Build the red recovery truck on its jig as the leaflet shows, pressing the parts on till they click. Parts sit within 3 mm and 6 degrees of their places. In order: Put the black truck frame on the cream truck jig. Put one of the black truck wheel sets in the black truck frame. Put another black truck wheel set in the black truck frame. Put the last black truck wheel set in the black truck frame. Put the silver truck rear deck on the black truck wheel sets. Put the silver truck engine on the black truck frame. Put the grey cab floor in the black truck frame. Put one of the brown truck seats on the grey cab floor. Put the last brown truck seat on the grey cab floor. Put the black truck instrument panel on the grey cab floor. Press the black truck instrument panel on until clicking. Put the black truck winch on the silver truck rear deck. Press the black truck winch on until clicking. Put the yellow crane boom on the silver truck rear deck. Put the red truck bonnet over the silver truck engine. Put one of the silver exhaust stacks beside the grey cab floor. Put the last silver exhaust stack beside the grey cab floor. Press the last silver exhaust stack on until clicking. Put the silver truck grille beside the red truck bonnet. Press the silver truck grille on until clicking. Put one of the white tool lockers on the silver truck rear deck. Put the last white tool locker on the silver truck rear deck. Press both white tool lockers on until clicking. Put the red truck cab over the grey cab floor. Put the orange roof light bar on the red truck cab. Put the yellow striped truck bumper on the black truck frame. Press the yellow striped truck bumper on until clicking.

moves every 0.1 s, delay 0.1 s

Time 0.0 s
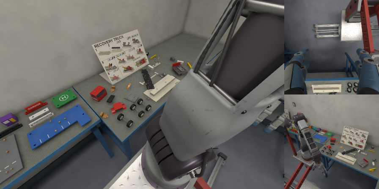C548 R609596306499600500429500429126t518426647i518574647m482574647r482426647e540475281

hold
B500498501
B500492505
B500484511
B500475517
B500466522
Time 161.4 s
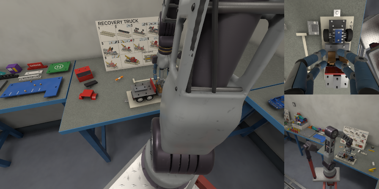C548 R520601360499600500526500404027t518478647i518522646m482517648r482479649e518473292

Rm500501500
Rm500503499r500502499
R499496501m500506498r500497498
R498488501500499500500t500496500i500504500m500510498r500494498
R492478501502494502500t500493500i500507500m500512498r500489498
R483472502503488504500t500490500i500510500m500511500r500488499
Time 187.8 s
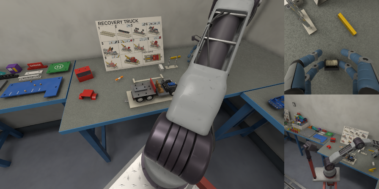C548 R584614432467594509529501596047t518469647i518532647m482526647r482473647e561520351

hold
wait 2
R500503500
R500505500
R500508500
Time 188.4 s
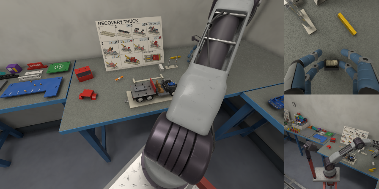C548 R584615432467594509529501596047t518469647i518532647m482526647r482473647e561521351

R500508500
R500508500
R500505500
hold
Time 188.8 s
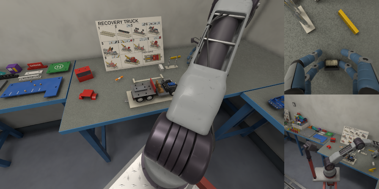C548 R584618432467594509529501596047t518469647i518532647m482526647r482473647e562522351

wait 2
Rm500508500r500494500
Rr500492500
Rm500508500r500492500
Rm500504500r500497500
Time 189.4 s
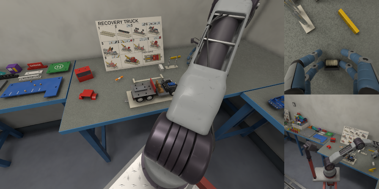C548 R584618432467594509529501596047t518469647i518532647m482530647r482470647e562522351

Rm500499500r500501500
hold
Rr500502500
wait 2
R501492500
R503484500500499499500
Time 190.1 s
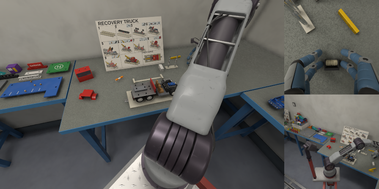C548 R584618432467594509529501596047t518469647i518532647m482532647r482468647e562522351

R503478499501494497500
R502480499502488495500
R500485500504477490500
R500493501504466486500
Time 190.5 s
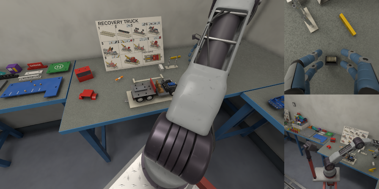C548 R585611432470595508522499598047t518469647i518532647m482532647r482468647e561519350

R498497501504458484500
R499498500502455483500
R498498500500454483500
R498498501498454484500
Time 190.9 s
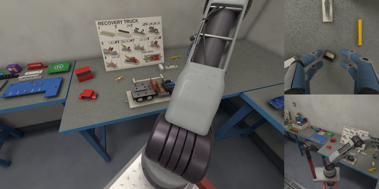C548 R586609432488599502468494594047t518469647i518532647m482532647r482468647e555516351

R498498501495455485500
R498498501493455485500
R499500501490455486500
R498500500487455487500
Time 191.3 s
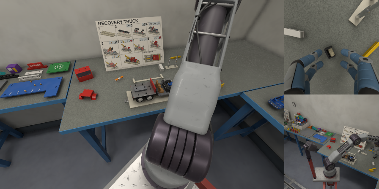C548 R586608432510599496418511556047t518469647i518532647m482532647r482468647e548514352

R498502500485456488500
R497502500483456488500
R498503501480457489500
R497502501478458489500
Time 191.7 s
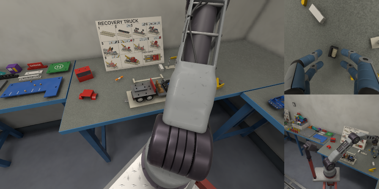C548 R586608432531594489405531494047t518469647i518532647m482532647r482468647e541514355

R498502501476460490500
R497500501474461491500
R498502500472463492500
R498502500472466493500
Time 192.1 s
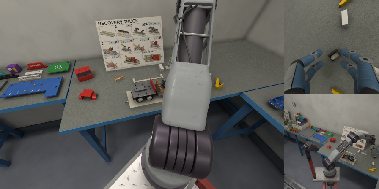C548 R585609432551584483431529434047t518469647i518532647m482532647r482468647e535517358

R498502500475472494500
R500502500479479495500
R502506499486487497500
R504509499493493498500
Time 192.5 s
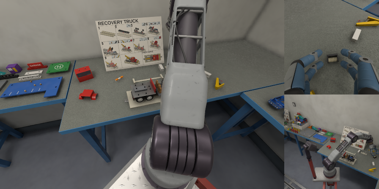C548 R585609432565573480465504406047t518469647i518532647m482532647r482468647e531521362

R503507499
hold
hold
hold
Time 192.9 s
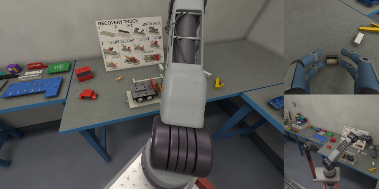C548 R587612432567571479471499404047t518469647i518532647m482532647r482468647e531523363

Rt500482500i500512500m500501499r500499499
Ri500512500
Rt500482500i500512501r500499500
Rt500487499i500512500
Rt500490499i500512499
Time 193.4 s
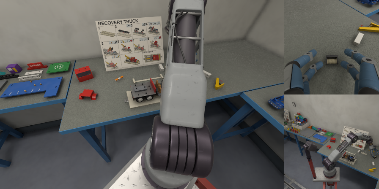C548 R586612432567571479471499404075t518451647i518543647m482532646r482468646e531523363

Rt500492500i500511499
Rt500495500i500509499
Ri500506500
Ri500504500
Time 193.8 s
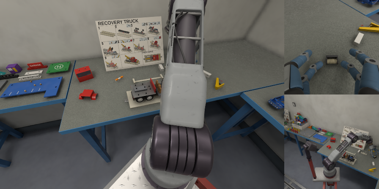C548 R586612432567571479471499404099t518440647i518555646m482533646r482467647e531523363

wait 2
R501502499
R501503498
R503507498
R505509499
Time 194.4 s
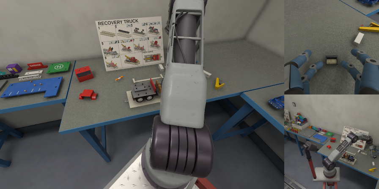C548 R587612431567571479471499404103t518440647i518559646m482533646r482467647e531523363

R506511499
R504509499
R503506499
R502504499
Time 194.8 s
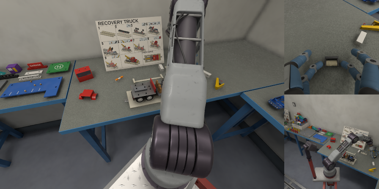C548 R589616431567571479471499404103t518440647i518559646m482533646r482467647e532524363

hold
hold
hold
Rm500493501r500508500
hold
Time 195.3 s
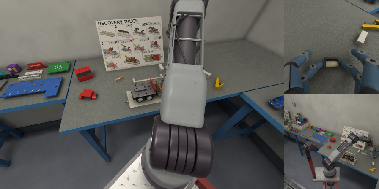C548 R589617431567571479471499404103t518440647i518559646m482533646r482467647e533525364

Rm500493500r500508500
Rm500493500r500507500
Rm500491499r500508499
Rr500509499
Rr500511498
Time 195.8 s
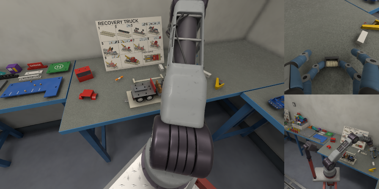C548 R589617431567571479471499404103t518440647i518559646m482527648r482475648e533525364

Rr500511497
Rr500511497
Rr500511497
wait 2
R500492500
R500483499
